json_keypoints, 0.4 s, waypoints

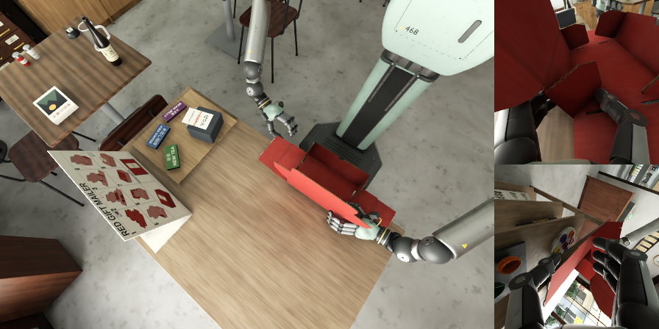R 424 -233 21, 17 88 -44, -39 47 79, 50, tips 0 -35 145, 23 33 147, 0 33 147, -23 33 147. L 571 104 26, 2 -94 -33, -95 9 -30, 59, tips 0 39 145, 23 -38 147, 0 -38 146, -23 -38 146. Base. Camera 865 -19 894, -24 -28 -93, -64 77 -6
{"right": {"points": [403.5, -338.3, 73.8, 438.3, -249.4, -6.9, 410.6, -216.0, 48.6], "thumb": [0.0, -34.9, 144.8], "index": [23.0, 33.0, 146.7], "middle": [0.0, 33.2, 146.6], "ring": [-23.0, 33.5, 146.5]}, "left": {"points": [568.7, 216.9, 65.5, 533.3, 106.9, 14.5, 608.1, 100.2, 37.8], "thumb": [0.0, 38.8, 144.5], "index": [23.0, -38.1, 146.6], "middle": [0.0, -37.5, 146.4], "ring": [-23.0, -37.7, 146.4]}, "base": [0.0, 0.0, 0.000]}

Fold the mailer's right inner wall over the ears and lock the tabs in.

{"right": {"points": [426.9, -331.1, 109.6, 460.5, -242.7, 27.7, 433.4, -208.9, 83.7], "thumb": [0.0, -35.1, 144.6], "index": [23.0, 32.9, 146.8], "middle": [0.0, 33.3, 146.6], "ring": [-23.0, 33.6, 146.6]}, "left": {"points": [565.5, 217.0, 54.8, 527.8, 108.1, -0.4, 610.6, 100.5, 27.6], "thumb": [0.0, 47.8, 146.5], "index": [23.0, -36.9, 146.5], "middle": [0.0, -37.9, 146.4], "ring": [-23.0, -38.1, 146.5]}, "base": [-0.1, -0.1, 0.000]}
